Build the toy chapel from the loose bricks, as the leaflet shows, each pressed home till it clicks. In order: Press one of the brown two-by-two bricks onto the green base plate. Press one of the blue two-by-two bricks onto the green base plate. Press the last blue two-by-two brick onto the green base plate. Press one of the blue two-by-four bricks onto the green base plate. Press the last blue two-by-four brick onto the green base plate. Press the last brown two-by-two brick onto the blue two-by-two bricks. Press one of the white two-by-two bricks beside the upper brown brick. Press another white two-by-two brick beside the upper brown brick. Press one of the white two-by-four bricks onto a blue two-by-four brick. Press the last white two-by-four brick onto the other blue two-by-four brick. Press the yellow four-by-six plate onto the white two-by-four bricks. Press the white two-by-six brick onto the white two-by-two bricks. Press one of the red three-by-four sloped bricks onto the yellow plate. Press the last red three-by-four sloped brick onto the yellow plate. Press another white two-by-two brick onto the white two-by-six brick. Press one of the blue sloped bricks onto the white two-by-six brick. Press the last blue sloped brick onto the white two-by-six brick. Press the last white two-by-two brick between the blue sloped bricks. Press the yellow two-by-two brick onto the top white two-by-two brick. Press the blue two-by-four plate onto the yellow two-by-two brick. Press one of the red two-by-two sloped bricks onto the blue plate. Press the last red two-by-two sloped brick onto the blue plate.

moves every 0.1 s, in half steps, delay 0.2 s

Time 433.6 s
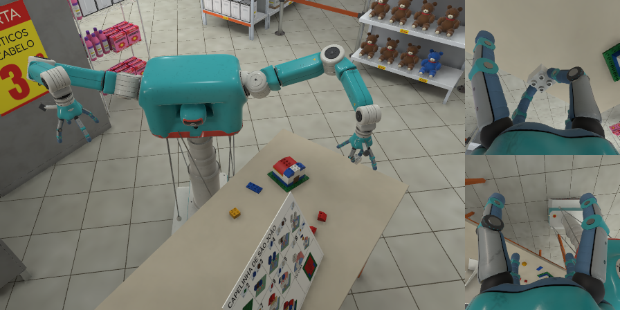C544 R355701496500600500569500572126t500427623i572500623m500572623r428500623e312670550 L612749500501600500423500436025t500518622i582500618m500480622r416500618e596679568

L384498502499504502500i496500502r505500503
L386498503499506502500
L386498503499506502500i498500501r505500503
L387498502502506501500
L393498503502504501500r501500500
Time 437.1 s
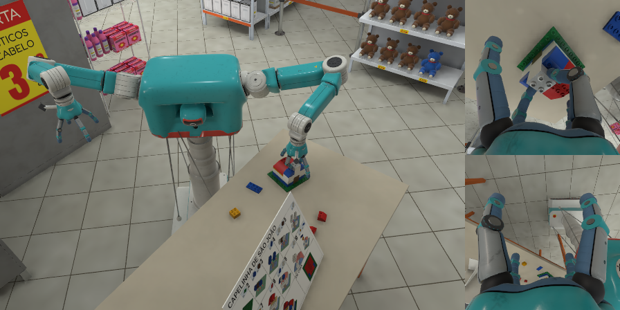C544 R355701496500600500569500572126t500427623i572500623m500572623r428500623e312670550 L555758501501600500418500443024t500518622i576500622m500480622r423500621e597685557

L501508503t500487494m500520491
L501502503500500500500t500501500m500501500
L501498503t500501500m500499500
L499496502t500502500m500498500
L500494500
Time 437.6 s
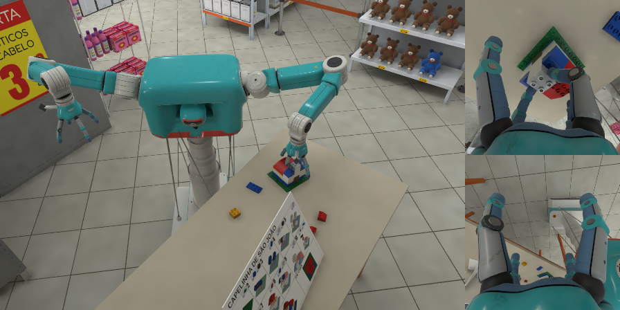C544 R355701496500600500569500572126t500427623i572500623m500572623r428500623e312670550 L555758501501600500418500442027t500520622i576500622m500479622r423500621e597685557

L500492500
L498480499
L494468499t500504500i501500499m500497500r499500499
L476464486t500506500i511500494m500495500r490500494e496496479
L455468470500498500500t500506501i512500494m500496501r488500493
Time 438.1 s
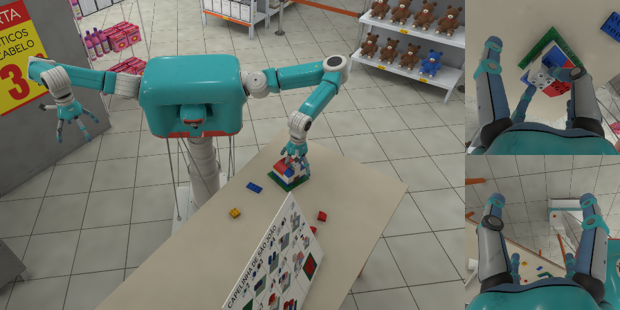C544 R355701496500600500569500572126t500427623i572500623m500572623r428500623e312670550 L555755501501600500418500443031t500521622i576500622m500477622r423500621e597684558

L428480452t500504501i511500493m500497501r488500493
L409494442500496500500i511500492r489500492
L398498436r491500494
L396498432499498502500t500501500i508500494
L394498431499496502500e431526386
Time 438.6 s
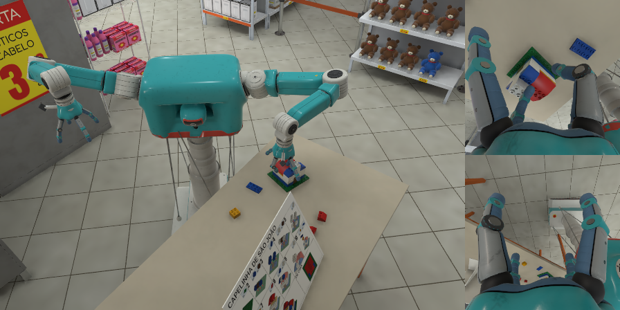C544 R355701495500600500569500572126t500427623i572500623m500572623r428500623e312670550 L541750492501600500419501441042t500528623i588500615m500472623r410500614e593689540

L396500432500496500500r499500499e421520394
L393516433500498500500e412522402
L395538434500498500500e409534415
L400564437
L412578445497498501500
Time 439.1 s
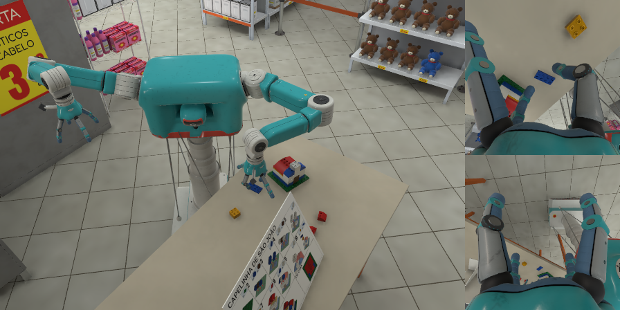C544 R355701495500600500569500572126t500427623i572500623m500572623r428500623e312670550 L511753471501600501421501439043t500528623i596500608m500472623r404500609e575696510

L436568459497498501500
L459546475
L483520490
L496506500
hold
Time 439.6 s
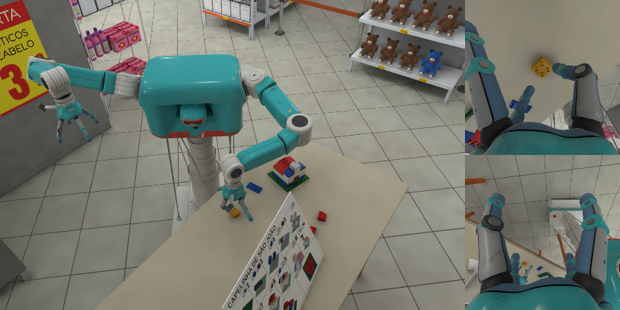C544 R355701495500600500569500572126t500427623i572500623m500572623r428500623e312670550 L493769459501600500422501438043t500528623i596500609m500472623r404500609e555707496

hold
L505506503500502500500
L506518506500504500500
L506528506
L502528504
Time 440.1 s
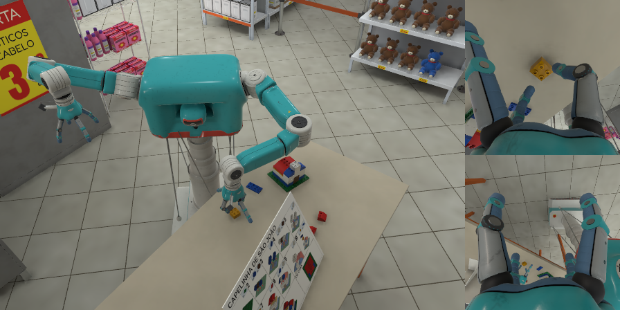C544 R355701495500600500569500572126t500427623i572500623m500572623r428500623e312670550 L493771459500600500421500438043t500528623i596500609m500472623r404500609e554708496

L500524500
L500518500t500496500m500504500
L501510503m500505500
L501504503t500496500m500505500
L500502500t500496500m500505500
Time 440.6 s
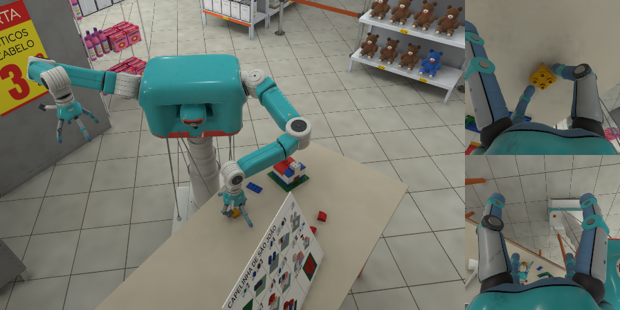C544 R355701495500600500569500572126t500427623i572500623m500572623r428500623e312670550 L494778460500600500421500439040t500527623i596500609m500473623r404500609e554712497

Lt500496500m500505500
Lt500496500m500505500
L501494503t500496500m500505500
L501484503t500495498m500509496
L504472505t500485492i497500502m500523487r504500503
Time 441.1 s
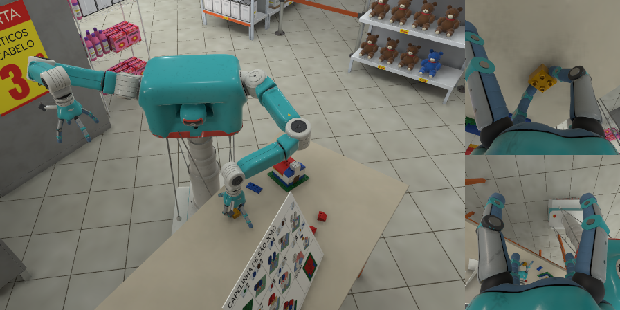C544 R355701495500600500569500572126t500427623i572500623m500572623r428500623e312670550 L494778460500600500421500439029t500522623i596500609m500479624r404500609e554713497

L516452512t500476485i495500504m500534475r505500504
L533430522t500474483i495500504m500535473r505500504
L557412537t500474484i495500504m500535474r505500504
L575406550502502501500i495500504r505500504
L586406559i495500504r506500504
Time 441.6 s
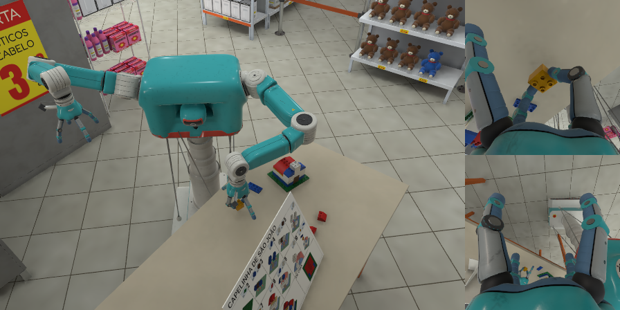C544 R355701495500600500569500572126t500427623i572500623m500572623r428500623e312670550 L499767463500600500421500439025t500520622i592500612m500481622r409500612e559707499

L589414561500502500500i494500504r506500504
L591434562i494500504r506500504
L592456560502502501500r506500503
L594478561503502499500i496500502r506500503
L592492560r506500503
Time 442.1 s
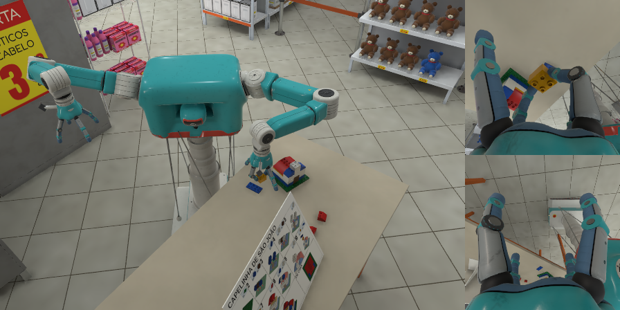C544 R355701495500600500569500572126t500427623i572500623m500572623r428500623e312670550 L522746479500600499420499440025t500520622i584500618m500481622r417500618e580694516

L591498562500502500500
L590498559500502500500i497500502r504500502
L584496555i496500502
L572498548
L552500534i499500500
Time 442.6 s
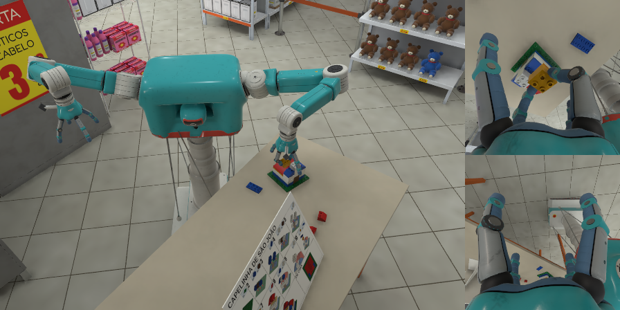C544 R355701496500600500569500572126t500427623i572500623m500572623r428500623e312670550 L546744495500600500419500442025t500520622i580500620m500481622r424500621e594686545

L533504522501502498500i499500500
L515510509
L505512503i498500501
L500506500
hold
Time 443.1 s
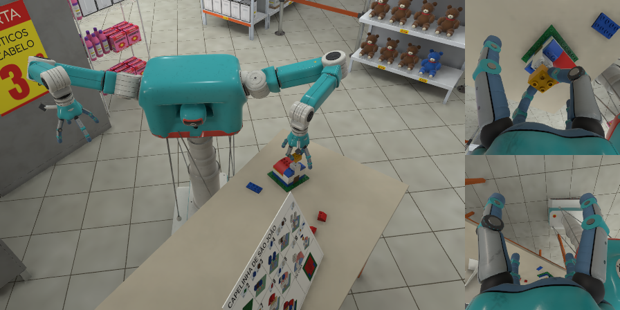C544 R355701495500600500569500572126t500427623i572500623m500572623r428500623e312670550 L556746501500600500418500442025t500520622i576500621m500481622r425500622e596681560

hold
hold
L500508500499500502500
L502518501
L502520501
L500516500
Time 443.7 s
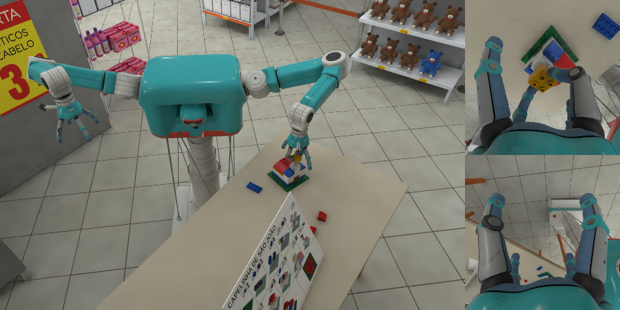C544 R355701496500600500569500572126t500427623i572500623m500572623r428500623e312670550 L556748501500600500418500442025t500520622i575500622m500481622r425500622e596681560

L500510500497500501500
L502506501
L501504503
hold
L497498501
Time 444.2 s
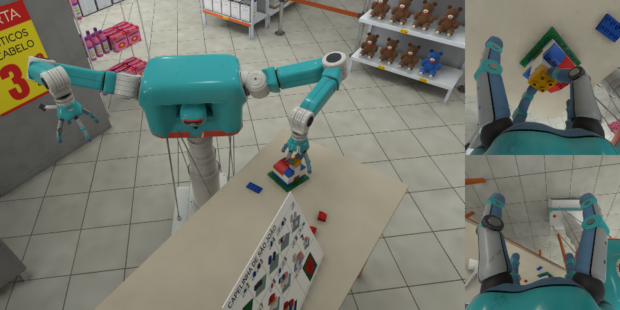C544 R355701495500600500569500572126t500427623i572500623m500572623r428500623e312670550 L556752501499600499418499442025t500520622i575500622m500481622r425500622e596682560

L498498499
L500502500
L501504503
L501510503
L501516503503500499500
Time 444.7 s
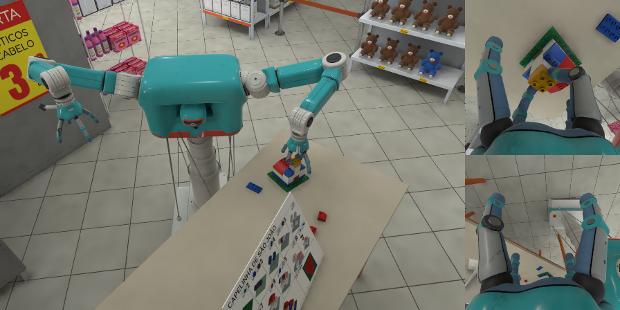C544 R355701496500600500569500572126t500427623i572500623m500572623r428500623e312670550 L556752501499600499418499442025t500520622i575500622m500481622r425500622e596682560

L502516504
L501516505
hold
hold
L501508503t500481489m500528483
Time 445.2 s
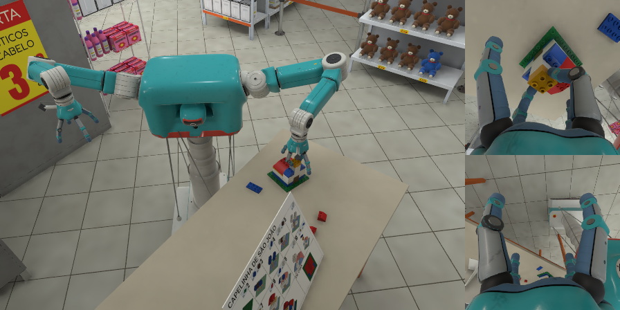C544 R355701496500600500569500572126t500427623i572500623m500572623r428500623e312670550 L556754501500600499418499442024t500519622i575500622m500481622r425500622e596682559

L501502503500500500500t500493497m500511496
L502498501t500501500m500499500
L500496500t500502500m500498500
L500496500t500502500m500497500
L500492500
L499476502
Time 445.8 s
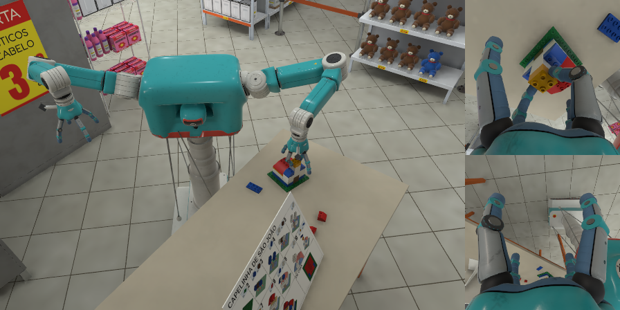C544 R355701496500600500569500572126t500427623i572500623m500572623r428500623e312670550 L556753501500600499418499442029t500522622i575500622m500480622r425500622e596682560

L499462502i503500499m500499500r497500499
L501456503t500501500i511500494m500498500r490500494
L501458503i512500493m500497501r486500492
L499472502t500502501i511500493r487500492
Li511500492r488500492
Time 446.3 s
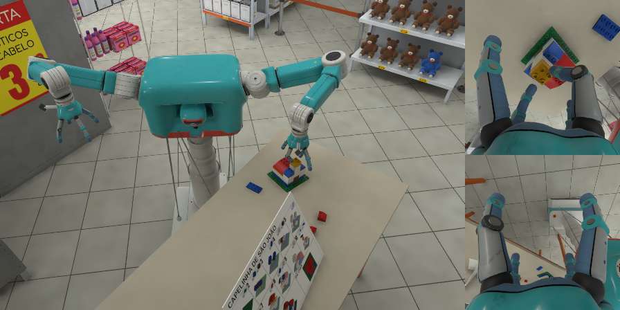C544 R355701495500600500569500572126t500427623i572500623m500572623r428500623e312670550 L556747501500600499418499442032t500523622i579500621m500477622r422500621e596681561

Li509500493r492500494
Li507500494
Lt500501500m500499500r498500498
Lt500507502m500493502
Lt500522504m500478504r499500499
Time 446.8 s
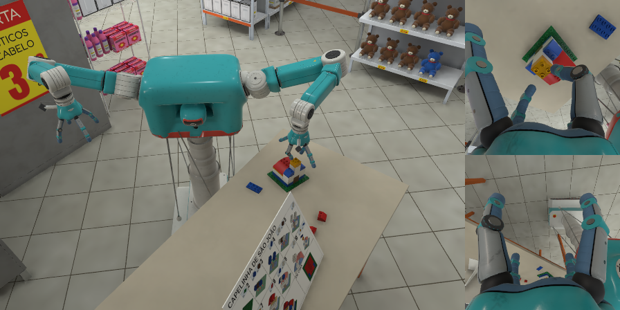C544 R355701495500600500569500572126t500427623i572500623m500572623r428500623e312670550 L556744501500600499418499442037t500525623i594500610m500475623r405500610e596680562

Lt500534503m500463502r497500497
Lt500538498m500460498
Lm500471496r497500497
Lt500515496
hold
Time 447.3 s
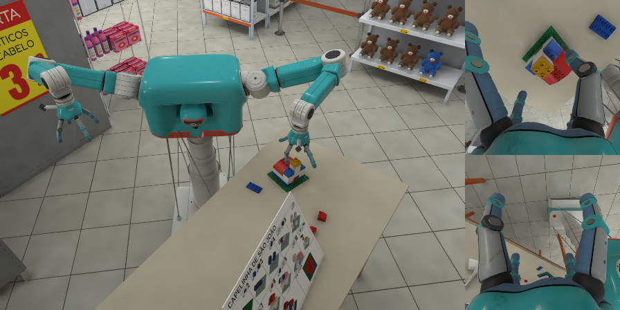C544 R355701495500600500569500572126t500427623i572500623m500572623r428500623e312670550 L556744501500600499418499442102t500558627i596500608m500443627r406500610e596680562

hold
L496486500500498500500t500496500i501500500m500503499r498500498
L489478498t500487500m500511500
L479482497500496500500m500511500
L470492496500492500500t500490499m500511499
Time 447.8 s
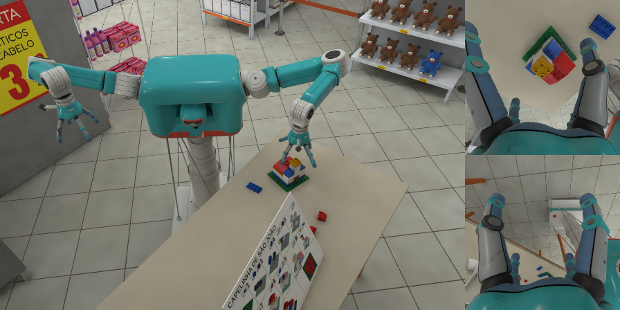C544 R355701496500600500569500572126t500427623i572500623m500572623r428500623e312670550 L555743501500600499419499442126t500572623i596500608m500429624r406500610e596680562

L464496494500490500500t500493499m500510499
L462496493500492500500t500495500m500511500
L462498493500492500500t500495500m500512500e493506461
L462498493500492500500t500495500m500512499
L462496493500492500500t500493500m500512496
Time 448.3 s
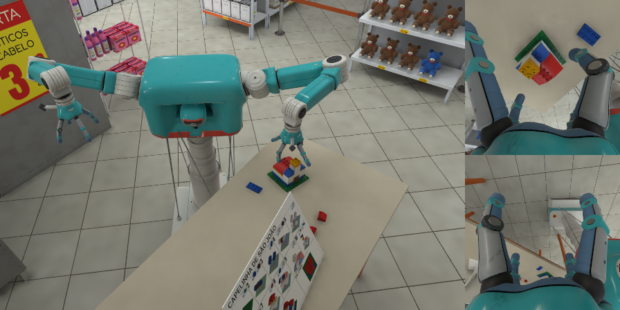C544 R355701495500600500569500572126t500427623i572500623m500572623r428500623e312670550 L547741500500600499422499437096t500556623i597500608m500446623r406500611e596682554

L462498493502490501500t500492500m500512492
L462498493500490500500t500492500m500513489
L463498492500492500500t500492498m500511492
L462498493499492502500t500491495m500504495
L462498493499490502500t500490492m500503499
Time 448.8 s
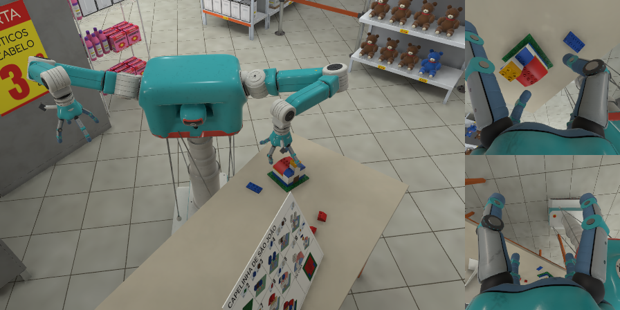C544 R355701495500600500569500572126t500427623i572500623m500572623r428500623e312670550 L538741498500600499427500431070t500547623i597500608m500463618r406500611e593685543

L462496493500490500500t500488490m500502499
L462500493500492500500t500490495m500504499
L462518493500492500500t500493500i498500502m500513494r500500499
L465538493500492500500t500504502i499500500m500501500r498500498
L465570493502492501500t500502497m500497501
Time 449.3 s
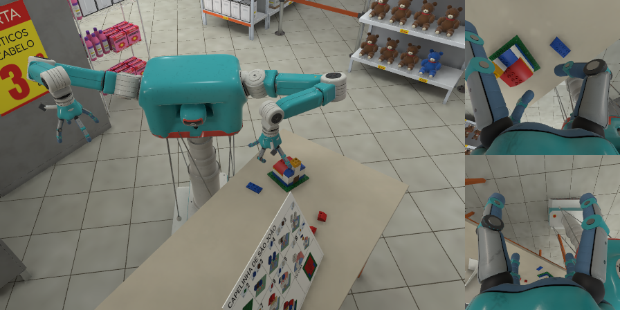C544 R355701495500600500569500572126t500427623i572500623m500572623r428500623e312670550 L527741495500600499434499425044t500529613i597500608m500472611r406500611e590687532

L465596493502490501500t500500497i501500499
L464606494500492500500t500498498i502500498m500501500e473558456
Re500500500 L466600494498492499500t500494498i501500500m500511495r499500499e474556461
L474576496t500501500i503500498m500501500r497500497
L485550498500496500500t500500499m500496502r498500498
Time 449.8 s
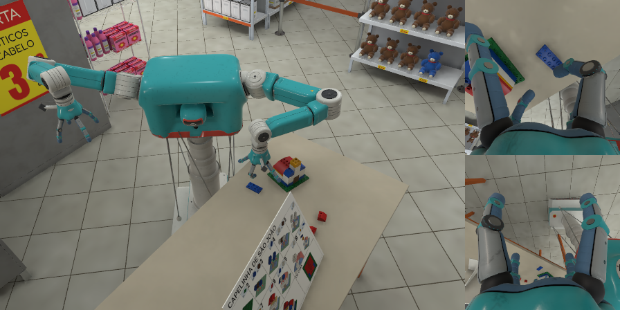C544 R355701495500600500569500572126t500427623i572500623m500572623r428500623e312669551 L518761493500600501440500420042t500529612i594500611m500473611r407500612e584699520

L494518499t500501500m500493503r498500498
hold
Li502500498r498500498
hold
L501500503
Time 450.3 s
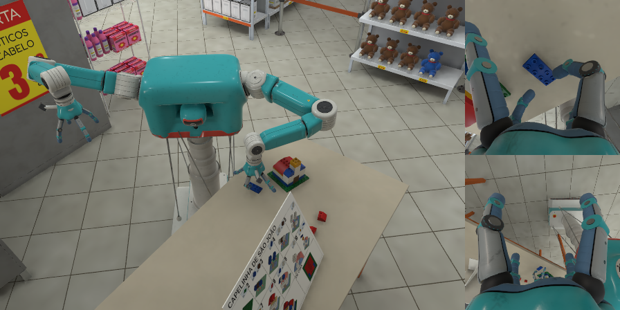C544 R355701495500600500569500572126t500427623i572500623m500572623r428500623e312670550 L514773492500600500443500418040t500528611i595500610m500474611r409500613e581706516

L501506505500502500500
L503516507500506500500
L504526505
L502532501
L500530500
L499522502t500495500i501500499m500504500r494500494
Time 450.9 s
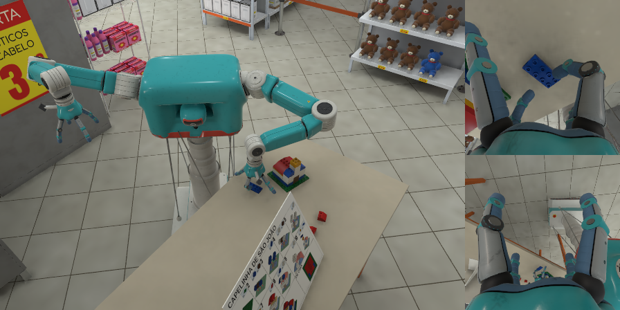C544 R355701495500600500569500572126t500427623i572500623m500572623r428500623e312670550 L514777493500600500441500420041t500527611i595500610m500473611r410500614e581708517

L501512503t500494500m500505500
L502504501m500505500
L500500500t500496500i502500498m500505500
L500500500t500497500m500505500
Lt500497500m500505500
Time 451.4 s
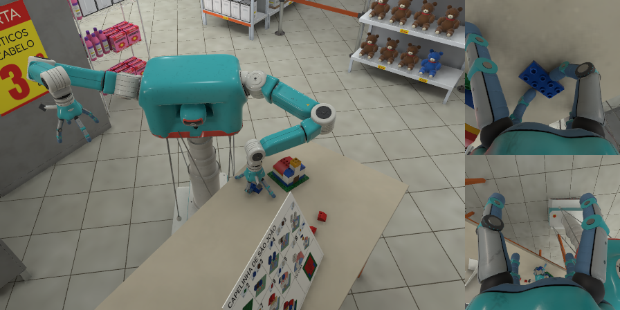C544 R355701495500600500569500572126t500427623i572500623m500572623r428500623e312670550 L514782493500600500441500420032t500522611i594500610m500477611r408500612e581712517

L500500500t500501499m500503498
Lt500498497i500500499m500507495r498500498
L499498502t500495496i497500502m500511493r501500501
L499494502t500493496i495500504r504500503
L500488500t500494497i496500503m500509496r505500504
L502482501t500493496i497500502m500510495
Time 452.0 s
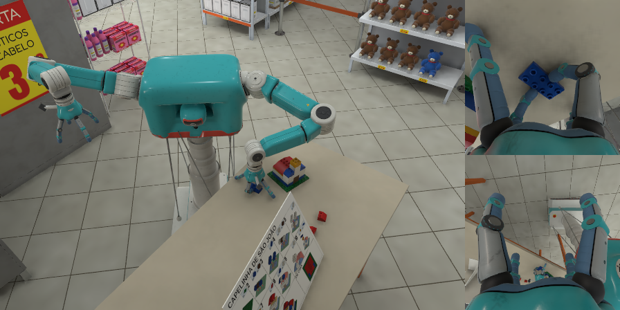C544 R355701495500600500569500572126t500427623i572500623m500572623r428500623e312670550 L514783493500600500441500420027t500521610i593500612m500481610r408500612e581712517

L502478501t500492496i498500501r505500503
L504474500500496500500m500511494r503500502
L512464496500490500500
L532440486500476500500i502500499r504500502
L550416479500460500500
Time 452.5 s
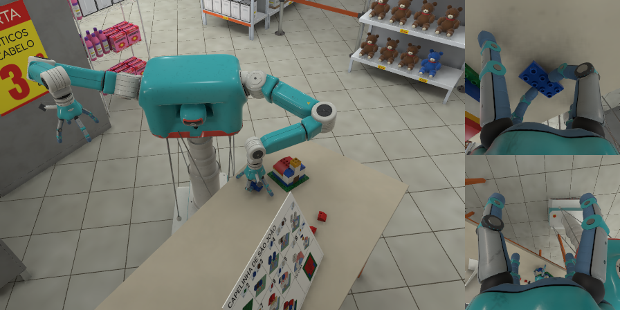C544 R355701495500600500569500572126t500427623i572500623m500572623r428500623e312670550 L514779493500600500441500419026t500521610i583500619m500481611r414500617e581710517

L570398477500446500500
L581392479499438502500r504500502e534430563
L583400490499432502500r504500502e532432571
L580414506500432500500
L576442525502432501500m500512493r504500502
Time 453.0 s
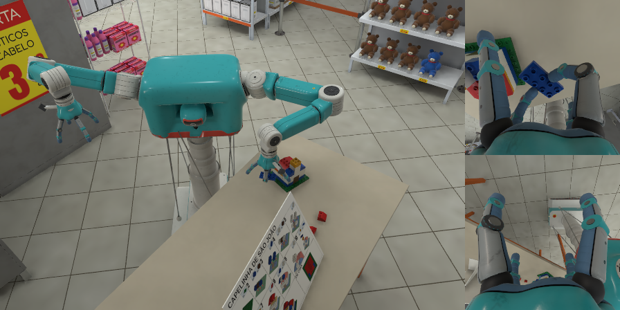C544 R355701495500600500569500572126t500427623i572500623m500572623r428500623e312670550 L529757488500600500477500403026t500520611i584500618m500480611r419500619e589695528

L575464538500432500500
L568484550500438500500
L559496554500444500500
L542502542500458500500
L526506527503474499500
